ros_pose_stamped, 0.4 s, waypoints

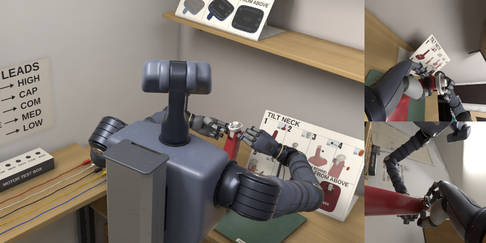R 583 54 247, 20 98 0, -78 16 60, 27, tips 16 18 106, 17 76 108, 7 43 74, -10 40 66, -21 39 60. L 593 113 247, -20 -98 1, -90 19 39, 32, tips 15 -23 124, 24 -70 125, 6 -70 125, -10 -40 66, -22 -39 59. Base. Camera -828 -551 1110, 75 46 -47, 54 -84 5
right_pose: {position: {x: 0.5827, y: 0.0536, z: 0.2471}, orientation: {x: -0.250, y: 0.661, z: 0.599, w: 0.376}}
right_gripper: {position: 0.0268}
right_thumb: {thumb_x: 0.0161, thumb_y: 0.0175, thumb_z: 0.1064}
right_index: {index_x: 0.0165, index_y: 0.0756, index_z: 0.1078}
right_middle: {middle_x: 0.0066, middle_y: 0.0431, middle_z: 0.0741}
right_ring: {ring_x: -0.0096, ring_y: 0.0402, ring_z: 0.0662}
right_little: {little_x: -0.0211, little_y: 0.0391, little_z: 0.0596}
left_pose: {position: {x: 0.5933, y: 0.1127, z: 0.2466}, orientation: {x: 0.545, y: -0.444, z: 0.330, w: 0.630}}
left_gripper: {position: 0.0322}
left_thumb: {thumb_x: 0.0153, thumb_y: -0.0232, thumb_z: 0.1241}
left_index: {index_x: 0.0239, index_y: -0.0702, index_z: 0.1250}
left_middle: {middle_x: 0.0065, middle_y: -0.0705, middle_z: 0.1250}
left_ring: {ring_x: -0.0099, ring_y: -0.0399, ring_z: 0.0659}
left_little: {little_x: -0.0216, little_y: -0.0387, little_z: 0.0594}
base: {forward: 0.0000, left: 0.0000, turn_left: 0.000}

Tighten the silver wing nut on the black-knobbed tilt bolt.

right_pose: {position: {x: 0.5811, y: 0.0530, z: 0.2469}, orientation: {x: -0.498, y: 0.504, z: 0.393, w: 0.587}}
right_thumb: {thumb_x: 0.0161, thumb_y: 0.0178, thumb_z: 0.1068}
right_index: {index_x: 0.0165, index_y: 0.0757, index_z: 0.1077}
right_middle: {middle_x: 0.0066, middle_y: 0.0431, middle_z: 0.0736}
right_ring: {ring_x: -0.0096, ring_y: 0.0404, ring_z: 0.0657}
right_little: {little_x: -0.0209, little_y: 0.0391, little_z: 0.0598}
left_pose: {position: {x: 0.5948, y: 0.1129, z: 0.2453}, orientation: {x: 0.680, y: -0.195, z: 0.059, w: 0.705}}
left_thumb: {thumb_x: 0.0154, thumb_y: -0.0231, thumb_z: 0.1242}
left_index: {index_x: 0.0238, index_y: -0.0694, index_z: 0.1250}
left_ring: {ring_x: -0.0100, ring_y: -0.0398, ring_z: 0.0658}
left_little: {little_x: -0.0211, little_y: -0.0391, little_z: 0.0591}
